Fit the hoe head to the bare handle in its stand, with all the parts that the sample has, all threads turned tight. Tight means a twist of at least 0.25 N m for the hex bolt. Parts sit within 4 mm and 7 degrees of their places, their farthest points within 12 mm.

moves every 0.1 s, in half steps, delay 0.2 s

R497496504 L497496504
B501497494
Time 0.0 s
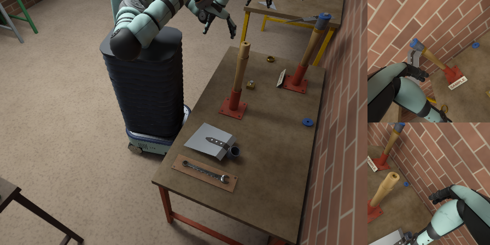C551 R526624450500600500597500477081t513490603i518589604m503590605e452605407 L582643539500600500403500523081t513510603i518411604m503410605e522660554

B502491479
L498498498 B503483462
R496500491 B504478451
B504476448
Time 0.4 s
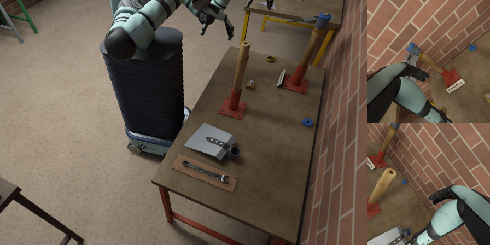C551 R520624443500600500596500471081t513490603i518589604m503590605e443605402 L582644528500600500404500529081t513510603i518411604m503410605e522660545

B504479453
B503485467
B501494485
hold
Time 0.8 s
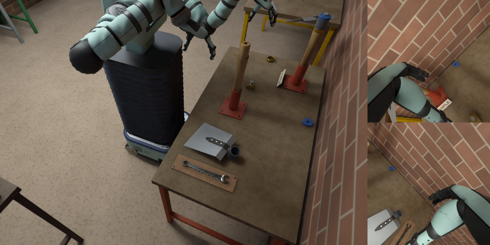C551 R504625420500600501591500458081t513490603i518589604m503590605e423605395 L577643497500600501409500542081t513510603i518411604m503410605e521660525

hold
hold
hold
hold
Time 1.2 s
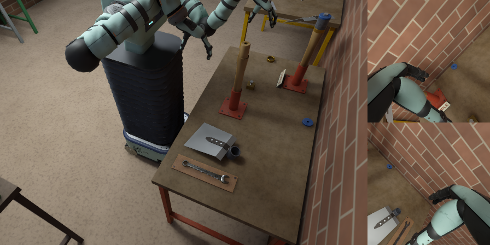C551 R504624423500600500590500457081t513490603i518589604m503590605e423605395 L578644499500600500409500542081t513510603i518411604m503410605e521661525

hold
hold
hold
R501496506
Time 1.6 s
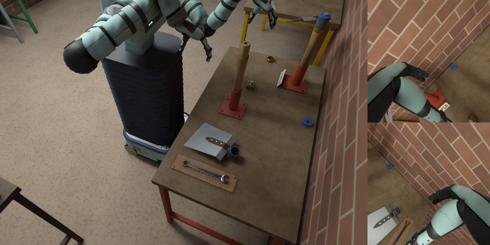C551 R504624421500600501590500457081t513490603i518589604m503590605e423605395 L577643497500600500410500543081t513510603i518411604m503410605e521660524

R500498502
R498510500e496500501 L498510500e512516511
R500528500e493508503 L500530500e512534502
R502540502500500500500e498522502 L502542502500500502500e501544486
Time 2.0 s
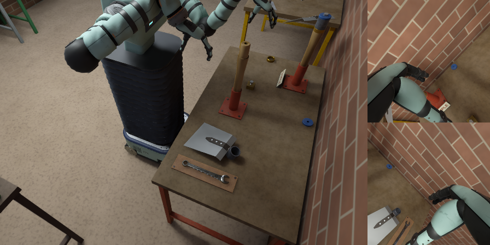C551 R504625422500600500590500457081t513490603i518589604m503590605e423605395 L577644498500600500409500542081t513510603i518411604m503410605e521660524

R502540502e498528500 L502542502e494542476
R499530504e498528500 L502540502e496540479
R495516505e500524500 L500528502502500500500e501532484
R493500505 Le503512493
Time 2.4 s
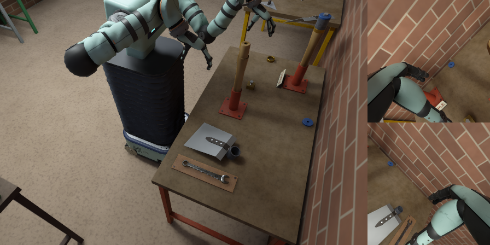C551 R504635422500600500590501457081t513490603i518589604m503590605e421610395 L578655497499600500409499542081t513510603i518411604m503410605e521672522

R495492505 L497496504
hold
hold
hold
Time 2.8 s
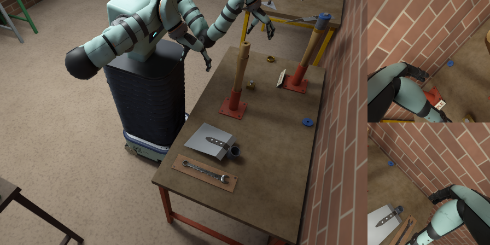C551 R504635422500600500590500457081t513490603i518589604m503590605e420611395 L578656497499600501409498542081t513510603i518411604m503410605e521673520

L510512512500498500500t500496501i500504501m500504500
L517524526500496500500m500505500e523528539
L525538541498494500500t500496501i500505501m500505500e536542566
L534552554498492500500t500495500i500504500m500505500e545550594
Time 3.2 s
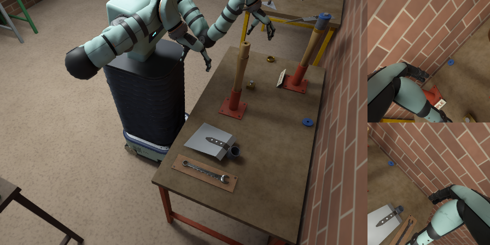C551 R504635422500600501590501457081t513490603i518589604m503590605e421611395 L580659500499600501409498541081t513507604i518414605m503414605e523676524

L539562561500492500500t500489502i500506501m500503500e544550610
L540564565500492500500t500498500i500501500e539542622
L542564565498490500500t500490501i500506501m500504500e537530636
L542566565498490502500t500480500i500513501m500508500e523522625
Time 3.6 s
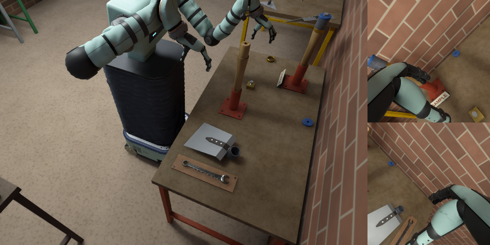C551 R504635422500600501590500457081t513490603i518589604m503590605e420611395 L588673512499600502406499535069t513500605i518420606m504418605e532687547

L542566565498490502500t500499500i500501500m500502500
L543564563498490500500t500510499i500494499m500497500
L543564563498490498500
L543566563500490498500
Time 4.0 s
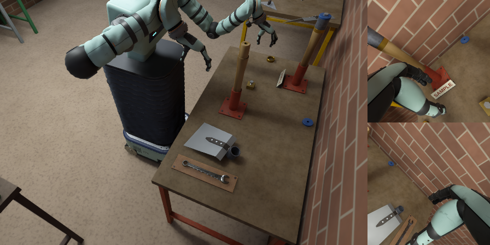C551 R504635422500600500590500457081t513490603i518589604m503590605e420611395 L598688526498600500404498528060t513495606i518423606m504421605e534691570

L543566563500490500500t500503499
L541564563498490500500
L541564563498490498500
L543564563500490498500
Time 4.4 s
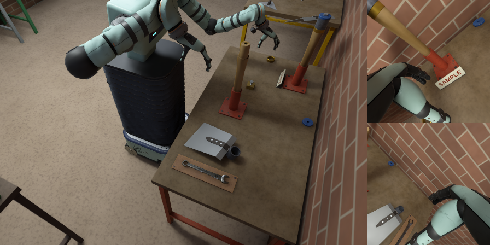C551 R504635422500600500590500457081t513490603i518589604m503590605e420611395 L608704540498600500402498520071t513503605i518419606m504419605e531693583

L543566563500490498500
L541566563500490498500
L541564561500490498500
L541564559498490498500
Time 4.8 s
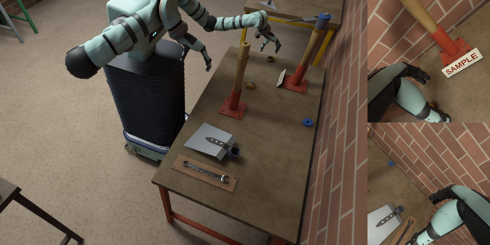C551 R504635422500600500590500457081t513490603i518589604m503590605e420611395 L617719554499600500401499513072t513503604i518419606m504418605e531692590

L541562559498490500500
L538558556500490500500
L532548547500492498500
L526538536500494498500
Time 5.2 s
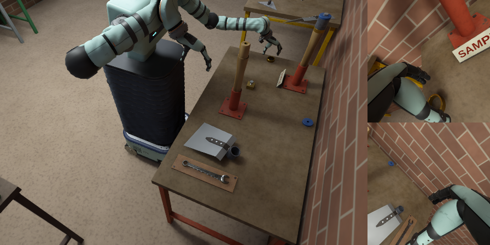C551 R504635422500600500590500457081t513490603i518589604m503590605e420611395 L627734568499600500400499505072t513503604i518419606m504418605e533689592

L517526526500496498500
L511516516500496498500
L505506507
L500498502
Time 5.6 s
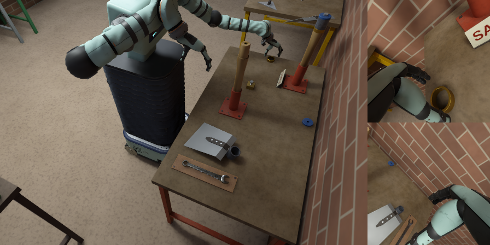C551 R504635422500600500590501457081t513490603i518589604m503590605e420611395 L631741574500600500400500501072t513503604i518419606m504418605e537686590

hold
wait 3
L496494499
hold
hold
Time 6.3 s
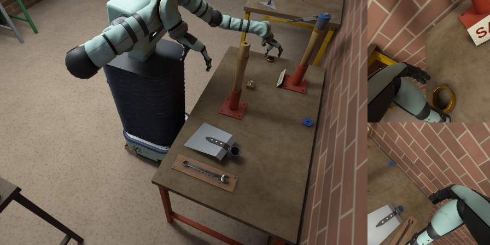C551 R504635422500600500590501457081t513490603i518589604m503590605e420611395 L632741574500600500400500501072t513503604i518419606m504418605e537686590

hold
L496506499498500500500t500494500i500504500m500505500
L494518499
L494522499t500495500m500505500
L496520499t500495500i500504500m500505500
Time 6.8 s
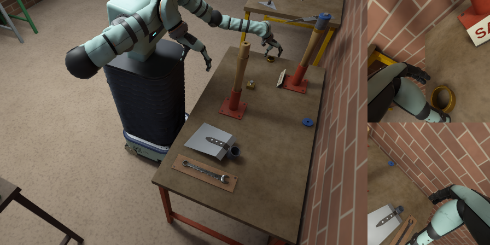C551 R504635422500600500590501457081t513490603i518589604m503590605e420611395 L631743574500600499400500501066t513500604i518421606m504421605e537687590

L498516500t500495500m500505500
L498510500t500495500i500504500m500505500
L498504502t500495500i500504500m500505500
L498498502t500496500i500504500m500505500
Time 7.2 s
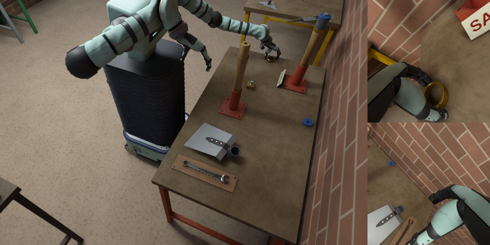C551 R504635422500600500590501457081t513490603i518589604m503590605e420611395 L631747574500600499400500501057t513495604i518425606m504426605e537686589

Lt500496500i500504500m500505500
Lt500496500i500504500m500505500
Lt500501500i500504500m499500500
Li500504500m500499500
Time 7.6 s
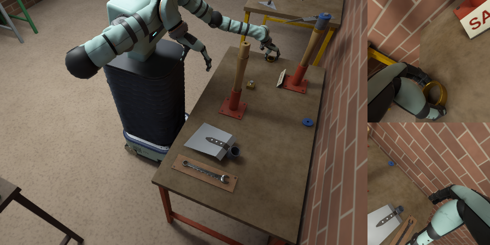C551 R504635422500600500590501457081t513490603i518589604m503590605e420611395 L631748574500600499400500501046t513490604i518430606m504432605e537686588

Li500505500
Lt500494500i500502500m500503500
Lt501483498i500507499m500506499
Lt502474495i500513497m500509498
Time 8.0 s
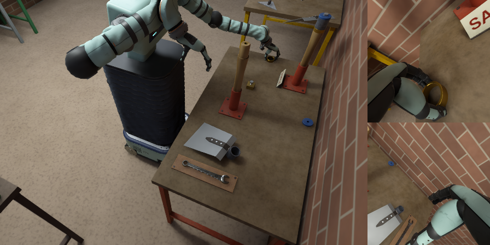C551 R504635422500600500590501457081t513490603i518589604m503590605e420611395 L631748574500600499400500501047t513492604i518434606m503431605e537686588

Lt502475495i500515497
Lt501474494i499517496m500511497
R498500500t500502501i500498501m500497500 L498494500
R505512495502502502500t500505501i500495501m500495500 L498478500i499516497m501510498
R514528491503502505500m500495500 L496458499t502474494
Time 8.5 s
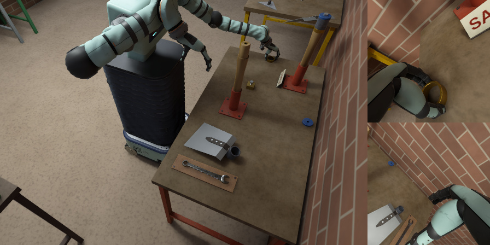C551 R504635422500600500590501457081t513490603i518589604m503590605e420611395 L631748574500600499400500501042t513488604i518434605m503434605e537686588

R525546485504504509500t500505500i500496500m500495500 L491436492500504500500
R534562480508504512500t500511501i500495501 L483418480500506500500
R541574477509504514500t500501500i500499500 L472416464500510500500
R542580474509506514500 L463418452500514500500
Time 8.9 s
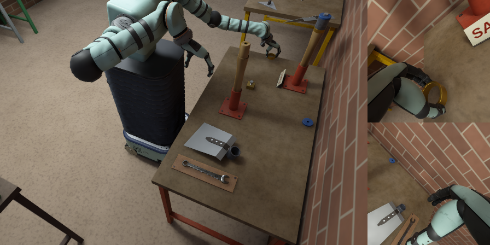C551 R508644419494600504589507455074t513496604i518583605m503583605e427616393 L630738573500600500400500503042t513488605i518434605m504433605e534688592

R544582474508508514500 L458422445500518502500
R544582474508506514500 L455424440500518502500
R544582474509506514500 L453424440500518500500e501500496
R544582474509506514500 L455426440500518502500
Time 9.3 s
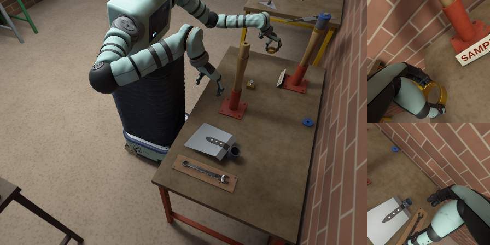C551 R518662414483598512585521452073t513497604i518582605m503582605e439627391 L622720562500600500401500514042t513488605i518434605m504433605e531690593

R544582474508506514500 L455426440498518502500
R544582472508506514500 L455424440498518502500
R546580474509506514500 L455424440500518502500
R546582474508506514500 L455424438500520500500
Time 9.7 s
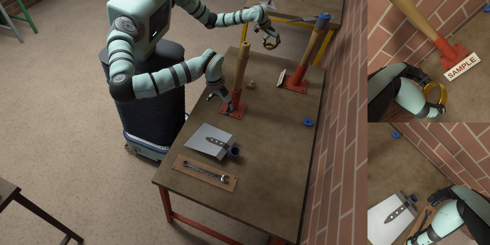C551 R527679409473594519581533451073t513496604i518582605m503582605e448635392 L613706550500600500403501525042t513488605i518434605m504433605e532690592

R544582474508506514500 L455424438500520500500
R544580474508508514500 L453424440500518502500
R544578474508506514500 L453424440500518502500
R540572475506506511500 L455424440500518502500
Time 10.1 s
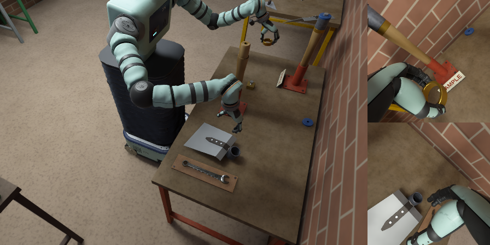C551 R538700402462588529572548450073t513496604i518582605m503582605e465649399 L603688535501600500408501540042t513488605i518434605m504433605e537687584

R532560480504506509500 L455424440500518502500
R527548485505504507500 L453424440500518502500
R520532490503502505500 L453424440498518500500
R509520496 L455422440498518500500e543436480
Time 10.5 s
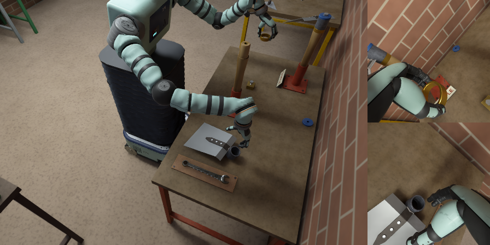C551 R547715397455581536565558450073t513496604i518582605m503582605e481655411 L593673522500600500415500552042t513488605i518434605m504433605e544679576

R502506498500500500500 L453422440500520502500e548416493
R498498500 L451424439500520502500e541414488
R497494504498500500500 L451428437500518502500e527428467
L448436433500520502500
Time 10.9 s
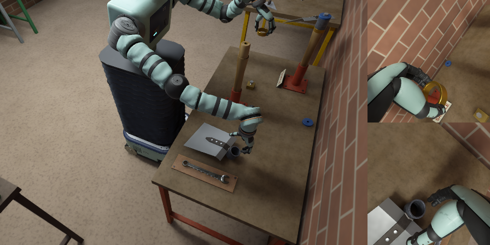C551 R549720396453580538563560451073t513496604i518582605m503582605e487655417 L583657508500600500423500564042t513488605i518434605m504433605e554663573

L443446428498522502500
L441454425498522500500e501468433
L443466426498522500500e492480427
L443480428498522500500e487490430
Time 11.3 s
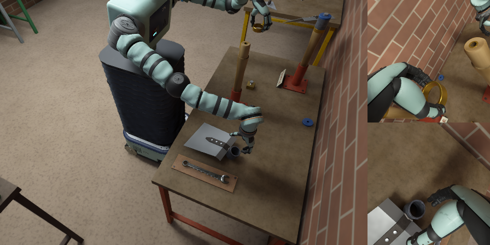C551 R549720396453580537563560451073t513496604i518582605m503582605e487655417 L572644492500600500434500575042t513488605i518434605m504433605e556651561

L451490439498520500500e483500440
L461496452500516500500e483506450
L470496466500510502500e485506462
L480500480498506502500
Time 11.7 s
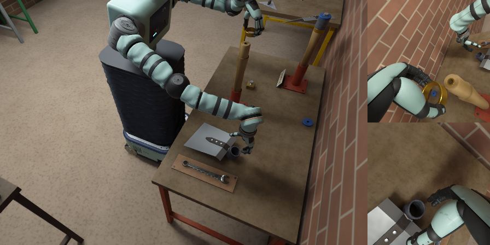C551 R549720396453580537563560451073t513496604i518582605m503582605e487655417 L561641477500600500446500584042t513488605i518434605m504433605e554649548

L489498492498504500500
Lt503474494m500510498
hold
hold
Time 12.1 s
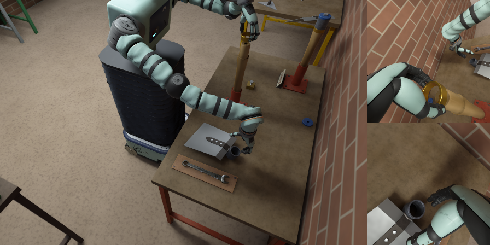C551 R549720396453580537563560451073t513496604i518582605m503582605e487655417 L557642472500600500450500587042t513488605i518434605m504433605e552649545

L497496504
L497498504
L498504502502500498500
L498512500
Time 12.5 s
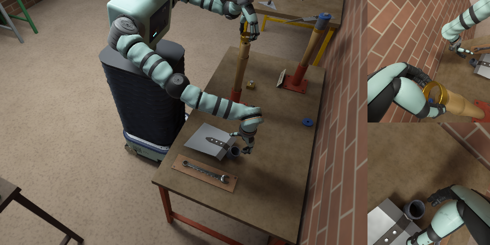C551 R549720396453580537563560451073t513496604i518582605m503582605e487655417 L557642472500600500450500587042t514488605i518434605m503434605e552650545

L500516500502500498500
L500516500
L498514502500500498500
L497516504
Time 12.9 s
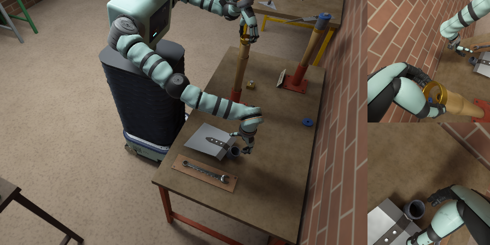C551 R549720396453580537563560451073t513496604i518582605m503582605e487655417 L558645472500600501450499587042t514488605i518434605m503434605e552651544

L497524504
L500532502e486536499
L500536502e484540499
L497536504e485536501
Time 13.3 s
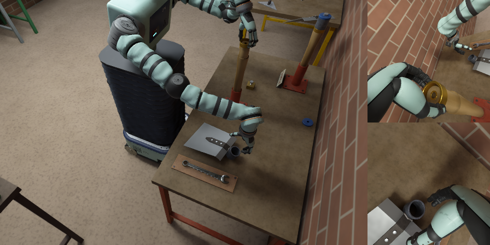C551 R549720396453580537563560451073t513496604i518582605m503582605e487655417 L557651472501600502450499587042t514488605i518434605m503434605e550658545

L497530504e489530502
L500518502e492520500
L500508502
hold
